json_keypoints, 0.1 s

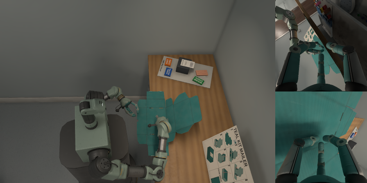R 481 149 882, 11 63 -77, 46 65 60, 12, tips 0 -14 147, 12 7 147, -12 7 147. L 301 241 868, 51 -82 -24, -13 20 -97, 35, tips 0 25 146, 22 -13 147, -22 -13 147. Base. Camera 180 -570 2356, 10 56 -82, 98 -17 0
{"right": {"points": [467.8, 73.3, 974.1, 473.7, 138.9, 872.5, 488.5, 159.8, 892.0], "thumb": [0.0, -14.3, 146.8], "index": [12.3, 6.8, 146.7], "middle": [-12.0, 7.1, 146.6]}, "left": {"points": [239.0, 339.7, 896.8, 297.2, 246.5, 841.2, 304.2, 235.2, 894.8], "thumb": [0.0, 25.3, 146.4], "index": [22.3, -12.9, 146.7], "middle": [-22.4, -12.8, 146.7]}, "base": [0.0, 0.0, 0.000]}

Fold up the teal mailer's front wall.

{"right": {"points": [467.3, 73.3, 959.5, 473.3, 138.7, 857.9, 488.3, 159.8, 877.4], "thumb": [0.0, -14.2, 146.7], "index": [12.2, 7.2, 146.0], "middle": [-12.0, 7.1, 146.7]}, "left": {"points": [258.9, 326.0, 897.5, 317.1, 232.9, 841.9, 324.1, 221.6, 895.4], "thumb": [0.0, 25.3, 146.9], "index": [22.6, -13.0, 147.0], "middle": [-22.4, -12.6, 147.0]}, "base": [0.0, -0.2, 0.000]}
